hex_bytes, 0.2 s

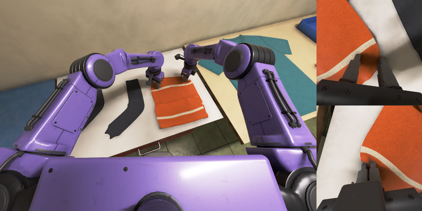R 175 665 517, 0 100 1, -52 0 -86, 7. L -19 666 473, 0 100 0, -86 0 51, 40. Base. Camera 1461, 0 90 44, 100 0 0

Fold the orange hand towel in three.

800800800800800800E987FD7DC800800800800AE9800800800
